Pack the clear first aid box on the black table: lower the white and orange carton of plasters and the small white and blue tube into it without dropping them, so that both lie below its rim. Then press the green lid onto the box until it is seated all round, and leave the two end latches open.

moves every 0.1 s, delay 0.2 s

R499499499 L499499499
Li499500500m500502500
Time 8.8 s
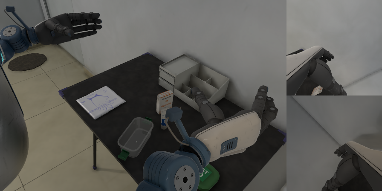C541 R554593360520509598597488482136t521485675i530648677m506649678r482650673l460647646e458629216 L443588451590486459459497409136t521515675i530352677m506351678r482350673l460353646e312623362

Li497500500m500527498r500515502l500503502
R500499499 Li494500500m501562479r501559491l502531509
Li493500499m502575446r502583458l509576494
Lm502552440r503567425l510584453
Lm502520460r501527440l505548435
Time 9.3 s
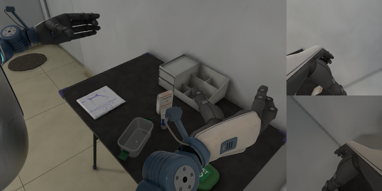C541 R554593360520509598597487482136t521485675i530648677m506649678r482650673l460647646e458629216 L443588451590486459459497409117t521516675i525352677m506403664r483396669l462377654e312623362

Lr501505474l502511452
Lm501501492r501500497l500500484
Li500499500m500500494r501500494l501500494
L504499497502501500500t500497501i500502500
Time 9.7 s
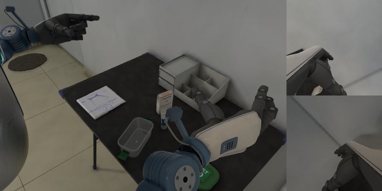C541 R554593360520509598597487482136t521485675i530648677m506649678r482650673l460647646e458629216 L443588451590487459459497409097t521516675i522357678m509438611r485443600l469445589e312623362

L510500495503501501500t500493501i500506500
L521500491507503502500t500490501i500508500
L533501486511504502500t500490501i500509500
L544501482515505503500t500490500i500509500
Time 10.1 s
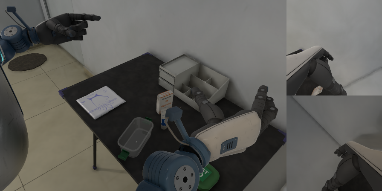C541 R554593360520509598597487482136t521485675i530648677m506649678r482650673l460647646e458629216 L446589450590489458457499409089t522510677i522362678m509438606r486443594l470445585e313624364

L552502477518506504500t500490500i500510500
L556501473521508505500t500490500i500510500
L556501470523508505500t499490500i499510500
L554502467525508505500t500489500i500510500
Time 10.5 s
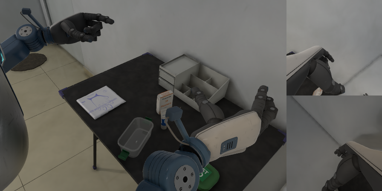C541 R554593360520509598597487481136t521485675i530648677m506649678r482650673l460647646e458629217 L465590442586503449450517415069t522496677i522375678m509438606r486443594l470445585e323629377

L552502465527508505500t500490500i500511500
L549503463529508504500t500490500i500511500e533505534
L547504462531509504500t500490500i500511500e535504531
L543506461532509503500t500490500i500510500e534502530
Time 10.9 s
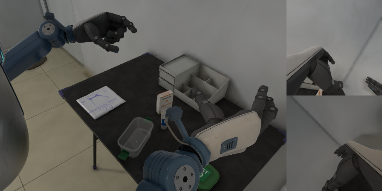C541 R554593360520509598597487481136t521485675i530648677m506649678r482650673l460647646e458629216 L487593429578528444438540433049t521483677i522389678m509438606r486443594l470445585e335631392

L538507462532509502500t500490500i500505500e532499530
L533511464532509502500t500501500i500501500e529498528
L528512466533510501500t501491498i501513498m500500498r500500498l500499498e527496527
L524515469533510500500t500498500i499502500m500500499r500500499l500500499
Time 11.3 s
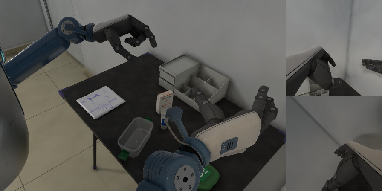C541 R554593359520509598597488481136t521485675i530648677m506649678r482650673l460647646e458629216 L504598415569554453429560464032t521471677i522398678m509438606r486443594l470445585e348631404

L520518472533511500500t500496500i499500500m500500501r500500501
L516521476532511499500t500493499i500505499m501500500r500499500
L512522480532511498500t500498500i500499500m500500501r500500501
L508526484532511497500
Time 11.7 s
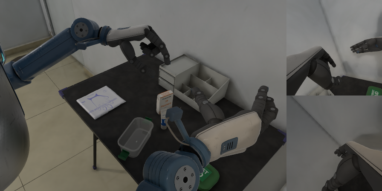C541 R554593359520509598597488481136t521485675i530648677m506649678r482650673l460647646e458629216 L514606404563573473425566506026t522468677i522402678m509438605r486443594l470445584e356628414

L506527488532512496500e505489522
L503530493531513496500
L501532497531513496500
L498535503531513496500
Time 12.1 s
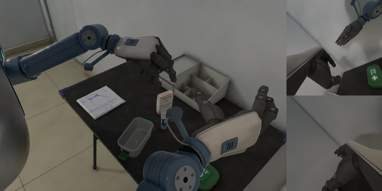C541 R554593359520509598597488481136t521485675i530648677m506649678r482650673l460647646e458629216 L517618400563577498432557546025t522466676i522402678m509438606r486443594l470445584e358624423

L495535506530513495500
L493536511529513494500
L490537515528513494500e488477526
L490534517525512495500e489477525
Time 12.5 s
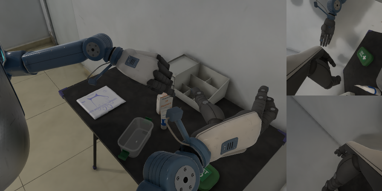C541 R554593359520509598597488482136t521485675i530648677m506649678r482650673l460647646e458629216 L517632403569570519446533577025t522466676i522402678m509438606r486443594l470445584e354616434

L490529516522511496500e492478523
L492522513516509497500e495482519
L494514509511506498500e497487513
L496507505506503499500e499493508
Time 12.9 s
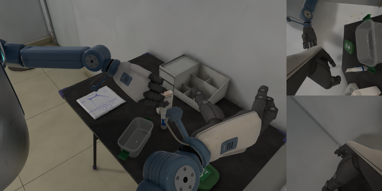C541 R554593359520509598597487482136t521485675i530648677m506649678r482650673l460647646e458629216 L514645410577556529461506592025t522466676i522402678m509438606r486443594l470445584e350608442

hold
L499499500
hold
hold
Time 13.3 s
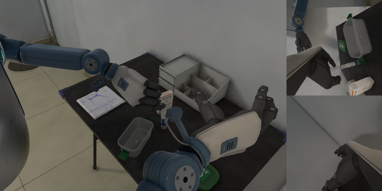C541 R554593359520509598597487482136t521485675i530648677m506649678r482650673l460647646e458629216 L512647412580553530465500594025t522466676i522402678m509438606r486443594l470445584e349607444

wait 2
L499499498
hold
L499498498
hold
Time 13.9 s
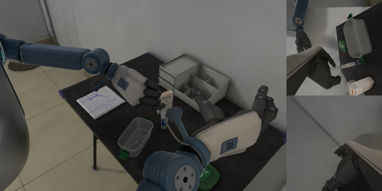C541 R554593359520509598597487482136t521485675i530648677m506649678r482650673l460647646e458629216 L512647412579553530465500594025t522466676i522402678m509438606r486443594l470445584e349607444

hold
L501502498t500499500i500501500
L502505496t500496500i500504500
L505509493500501500500
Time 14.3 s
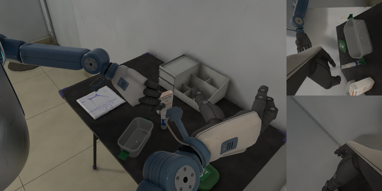C541 R554593359520509598597487482136t521485675i530648677m506649678r482650673l460647646e458629216 L512647412579553530465500594025t522466676i522402678m509438606r486443594l470445584e349607444

L506512492t499496500i499504500
L508515494500501500500t499496500i499504500
L507516496t500496500i500505500
L506514499t500496500i500505500
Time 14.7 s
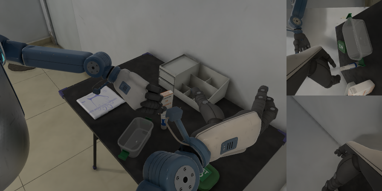C541 R554593359520509598597487482136t521485675i530648677m506649678r482650673l460647646e458629216 L515652409580553529466500594018t521461676i522406678m509438606r486443594l470445584e352609442

L506512500t500496500i500505500
L504509501t500496500i500505500
L503506500t500496500i500506500
Lt500496500i501506500
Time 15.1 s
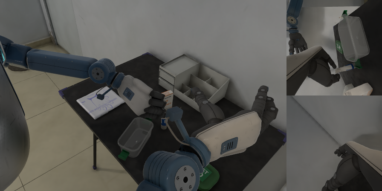C541 R554593359520509598597487482136t521485675i530648677m506649678r482650673l460647646e458629216 L518658409580553529466500594010t521456676i522412678m509438606r486443594l470445584e355610442

L500500500t500496500i501506500
Lt500496500i501506500
Lt500496500i501506500
Lt500496500i501506500
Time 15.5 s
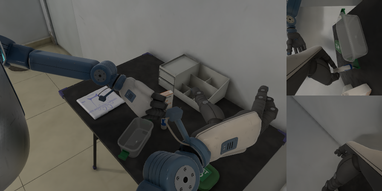C541 R554593359520509598597487482136t521485675i530648677m506649678r482650673l460647646e458629216 L518659409580553529466500594001t521451677i523419679m509438606r486443594l470445584e356610442

Lt500499500i500502500
Lt500496499i500506498m500500499r500500499
Lt501491497i501510496m500500495r500500496l501499497
L499495499t501487496i502513495l501499496
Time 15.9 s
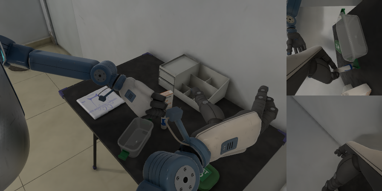C541 R554593359520509598597488482136t521485675i530648677m506649678r482650673l460647646e458629216 L518659409580553529466500594000t521449677i523423679m509438606r486443594l470445584e356610442

L499490499m500500495r500500496l501499496
L499480499499499502500t501487496i502513496m500500495r500500496l501499496e500502497
L498472499498498504500r500500496
L497461496496495509500m500500496r500499496l500499497
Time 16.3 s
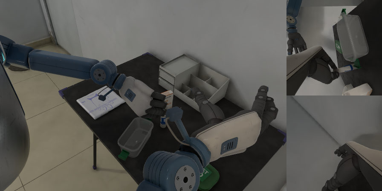C541 R554593359520509598597487482136t521485675i530648677m506649678r482650673l460647646e458629216 L518657409580553529466500594000t521448676i523425678m509438600r486443589l470444580e355610442

L495455494494491514500m500500496r500499496l500499497
L492454492491487520500
L489458491488484524500t502487496m500500496r499499496l500499497
L486467490485482525500
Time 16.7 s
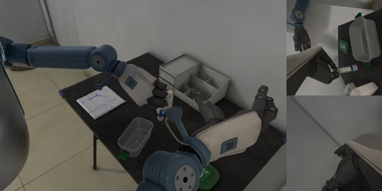C541 R554593359520509598597487482136t521485675i530648677m506649678r482650673l460647646e458629216 L516642408568566531458501591000t521448676i523425679m509438594r486442584l470442575e361612440

L484478489483482526500m500499497r499498498l500499498e540506495
L481490489482482525500
L481498490480482524500m500498498r500498499
L480509491479482523500
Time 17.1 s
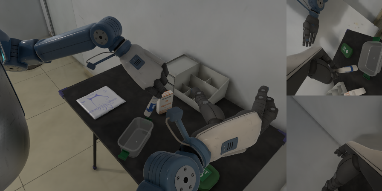C541 R554593359520509598597488482136t521485675i530648677m506649678r482650673l460647646e458629216 L509632404534590526437502578000t521448676i523425679m509437590r486441581l469441573e375615439

L482518492478483521500
L484527494478484519500
L486532496479485516500
L490533497484488512500
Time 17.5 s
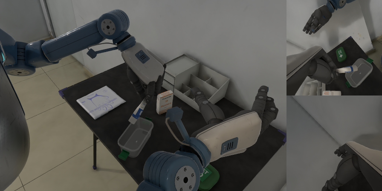C541 R554593359520509598597488482136t521485675i530648677m506649678r482650673l460647646e458629216 L500637399502600501420501559000t521448676i523425679m509436589r486440580l469441572e376618434

L492530498489492507500
L495521499494496503500e493508489
L497513500498498501500
L499505499
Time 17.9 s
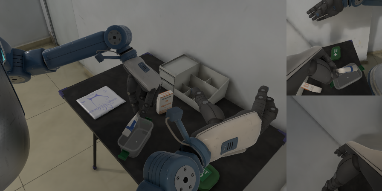C541 R554593359520509598597488482136t521485675i530648677m506649678r482650673l460647646e458629216 L495650397488597478412500547000t521448676i523425679m509436589r486440580l469441572e372622429

hold
L499499500500500500500
L499499500
hold
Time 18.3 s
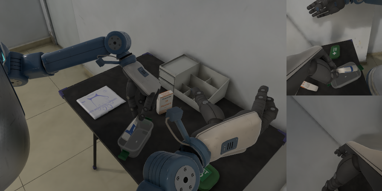C541 R554593359520509598597488482136t521485675i530648677m506649678r482650673l460647646e458629216 L495653397488597478411500546000t521448676i523425679m509436589r486440580l469441572e371622428

hold
L500501500500498499500
L500505501500497499500
L499510502501495498500
L499514502501493497500
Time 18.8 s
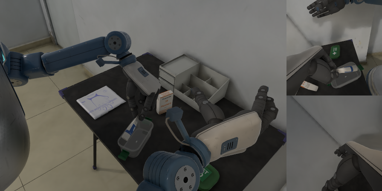C541 R554593359520509598597488482136t521485675i530648677m506649678r482650673l460647646e458629216 L495653397489597477410500544000t521448676i523425679m509436589r486440580l469441572e371623427

L499518501501493497500
L499521500500495497500
L499523499500497498500
L499523498
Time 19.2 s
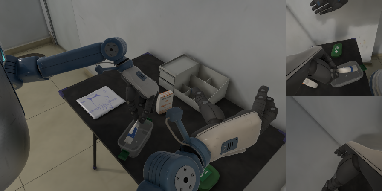C541 R554593359520509598597487482136t521485675i530648677m506649678r482650673l460647646e458629216 L495660398494597477407503537000t521448676i523425679m509436589r486440580l469441572e365625423

L498519498
L498515498t502490497i501509496r500499499
L498509498t501497499i501503499
L499506498t500501500i500499500r500501500
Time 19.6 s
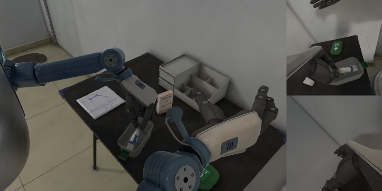C541 R554593359520509598597488482136t521485675i530648677m506649678r482650673l460647646e458629216 L495669397495597477406504535000t521448676i523425679m509436589r486440580l469441572e363626421

L499502499r500501500
Lt500501500
Lt500501500i500499500
Lt500503500i499497500
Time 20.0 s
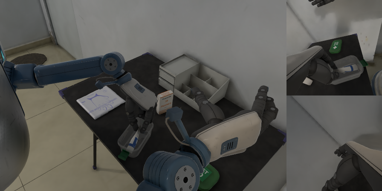C541 R554593359520509598597488482136t521485675i530648677m506649678r482650673l460647646e458629216 L495671397495597477406504535000t521450677i523423679m509436589r486440580l469441572e363627420

Lt501505500i499493500m500502504r500501502l501502503
Lt501503500m500501505r500502506l500501505
Lm500502510r500501505l501504506
L499499500i500498500m500500507r500501509l501502507
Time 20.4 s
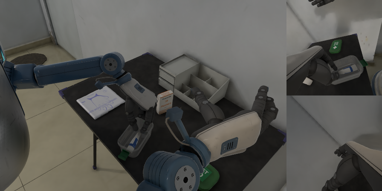C541 R554593359520509598597488482136t521485675i530648677m506649678r482650673l460647646e458629216 L495671397496597477406504535004t521453677i523419678m509437591r486441582l469442574e363627420

Lm500498506l501501506
Lm500500503r500501506
Lm500500503l500500502
Lt500497500m500502505l500500502
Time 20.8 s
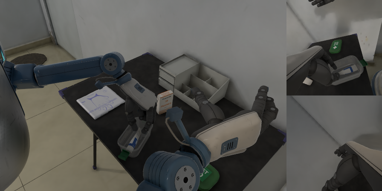C541 R554593359520509598597488482136t521485675i530648677m506649678r482650673l460647646e458629216 L495671397495597477406504535006t522454676i523416678m509436601r486443591l470444583e363627420

L499497500i500504499m500501503l500500501
L499494500t501494499i501507498m500501497r500500496l501499497
L499489500t500499500i500499500m500500501r499500500l501500500
L499483499
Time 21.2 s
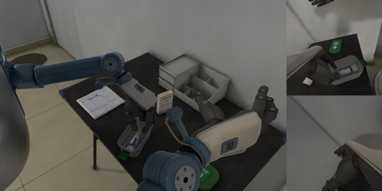C541 R554593359520509598597488482136t521485675i530648677m506649678r482650673l460647646e458629216 L495670397495597477406504535001t522451676i523418678m509438605r486443593l470444584e363626420

L500476499
L500471500501499500500e506497505
L500470502503498500500t499504500i499496500e506498504
L502472502504496499500t500508500i499493500
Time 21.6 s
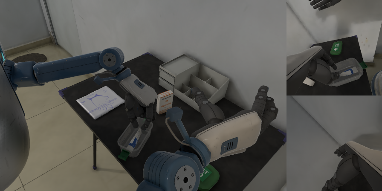C541 R554593359520509598597487482136t521485675i530648677m506649678r482650673l460647646e458629216 L495663397496597477406504535001t522450676i523417678m509438606r486443593l470444584e363625422

L504477503506493498500t500510500i499490500
L507482505509490498500t500511500i499489500
L509484508511488498500t500511500i500489500
L513485510513487498500t500511500i500489500
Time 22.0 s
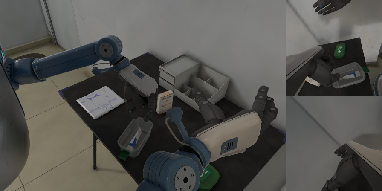C541 R554593359520509598597488482136t521485675i530648677m506649678r482650673l460647646e458629216 L497653398499599484404504528015t522459676i522408678m509438606r486443593l470444584e365626422

L515485513514486498500t500511500i500489500
L518486515515486499500t500511500i499489500
L519487517514485500500t500511500i500490500
L521488518515485501500t500511500i500490500
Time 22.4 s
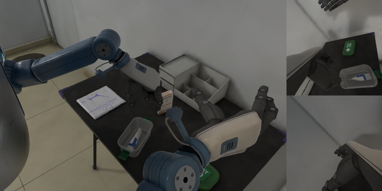C541 R554593359520509598597488482136t521485675i530648677m506649678r482650673l460647646e458629216 L502647404503600502400503509036t521473676i522393678m509438606r486443593l470444584e371628419

L522490518515486501500t500511500i500490500
L523492519515486502500t500510500i500490500
L522495520515486503500
L521496520515486503500
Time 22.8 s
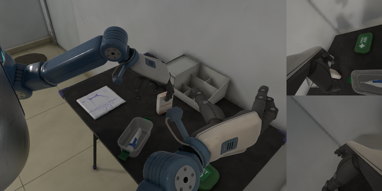C541 R554593359520509598597488481136t521485675i530648677m506649678r482650673l460647646e458629216 L511643413499598521401501489057t521488677i521380678m509438606r486443593l470444584e385629416

L519499519514485504500
L518502518514485504500
L516506517513486505500
L513510515512488505500
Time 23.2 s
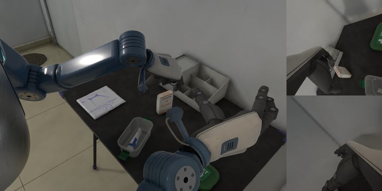C541 R554593359520509598597488481136t521485675i530648677m506649678r482650673l460647646e458629216 L519642423487592538405500468064t521492677i522375678m509438606r486443593l470444584e400628413

L509512512510490505500
L506512510508492504500
L503511507506495502500
L501509505
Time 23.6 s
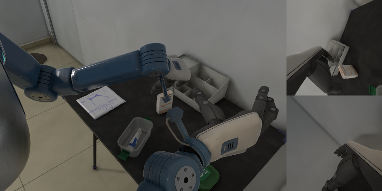C541 R555593359520509598597488481136t521485675i530648677m506649678r482650673l460647646e457629216 L523645429474584548412499453064t521492677i522375678m509438606r486443593l470444584e409626410

L499505503501500500500
hold
hold
hold
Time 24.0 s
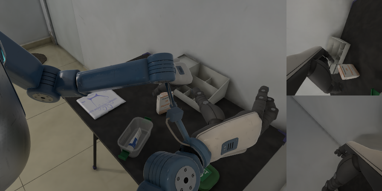C541 R554593359520509598597488482136t521485675i530648677m506649678r482650673l460647646e457629216 L524649431471582550413500450064t521492677i522375678m509438606r486443593l470444584e410626410

L499504501t500494500i500503500
L498509503i500505500
L496516506500501500500i500505500
L496520507t500497500i500502500m500500499
L496521507t500493500i500505500m500500497r500499498l500500498
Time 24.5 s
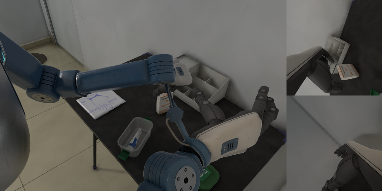C541 R555593359520509598597488482136t521485675i530648677m506649678r482650673l460647646e458629216 L524651432471582550413500450057t521487677i522379678m509438606r486443593l470444584e408626410

L497518505t500498500i500503500m499500500r500500501l500500501
L497512504t500497500i500505500m500500501r500500501l500500501
L497508502t500495500i500507500
L498503501t500491500i500509500
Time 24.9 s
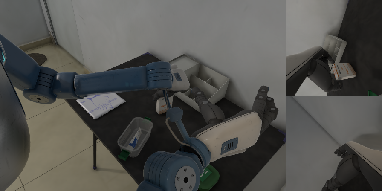C541 R554593359520509598597488482136t521485675i530648677m506649678r482650673l460647646e458629216 L523659435471582550413499451050t521482677i522383678m509438605r486443593l470444584e405628409

Lt500499500i500502500
Lt500496500i500504500m500500498r500499498l501500498
Lt501492499i501508499m500501495r500500496l501499496
Lt501491499i501509499r500500496
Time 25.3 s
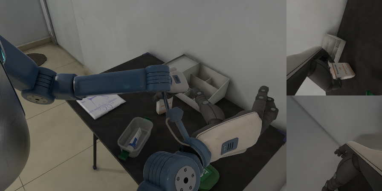C541 R554593359520509598597488482136t521485675i530648677m506649678r482650673l460647646e458629216 L522661435472582550413500451044t521479677i521389678m509438605r486443593l470444584e405628409

Lt501489499i501511499m500500495r500500496l501499496
L498499501m500500495r500500496l501499497
Lm500500496r500499496l501499497
Lm500500496r500499496l500499497
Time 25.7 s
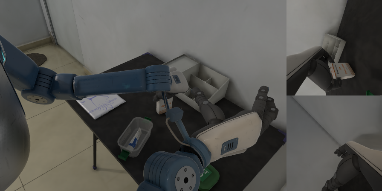C541 R554593359520509598597488482136t521485675i530648677m506649678r482650673l460647646e458629216 L522661435472582550413500451042t521478677i522390678m509439598r486443588l470443579e405628409

Lm500500496r500499496l500499497
Lm500500496r500499496l500499497
Lm500499496r500499496l500499497
L499498500
